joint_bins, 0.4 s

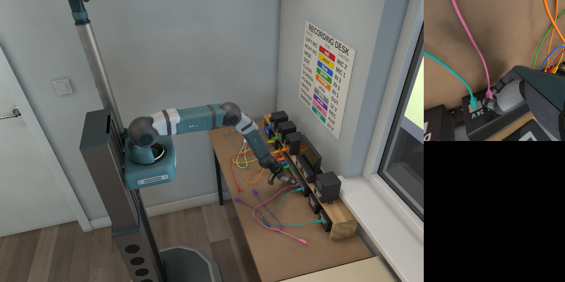R joints -8 88 69 -17 -117, 722 53 44, 79 -43 -44, 0 72 -70, 7, tips 21 31 123, 15 62 125, 7 45 63. Torso joints 802. Base. Camera 164 -1003 1219, 12 79 -60, 97 -21 -9

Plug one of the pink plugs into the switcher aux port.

126 113 151 120 129 18 124 128 129 128 128 128 128 127 133 128 128 128 128
